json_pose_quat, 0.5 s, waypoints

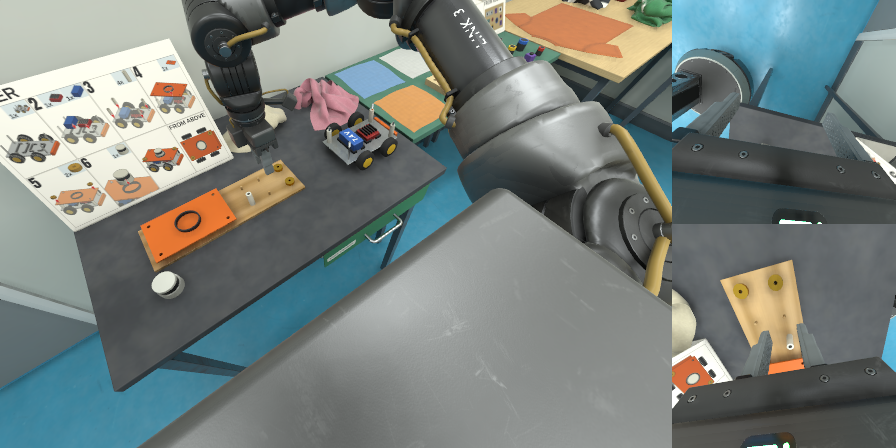R 559 -162 896, 0 -1 -100, -100 -2 0, 34. L 450 400 962, 0 0 -100, 100 9 0, 110. Base. Head -36 58. Camera 106 -40 1325, 43 -31 -84, -58 -81 0
{"right": {"position": [0.559, -0.162, 0.896], "rotation": [0.002, 0.715, -0.699, 0.002], "gripper": 0.034}, "left": {"position": [0.450, 0.400, 0.962], "rotation": [0.001, -0.675, -0.738, 0.001], "gripper": 0.110}, "base": [0.000, 0.000, 0.000], "head": [-0.624, 1.005]}

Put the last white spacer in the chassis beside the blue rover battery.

{"right": {"position": [0.559, -0.101, 0.847], "rotation": [0.002, 0.715, -0.699, 0.001]}, "left": {"position": [0.450, 0.400, 0.961]}}
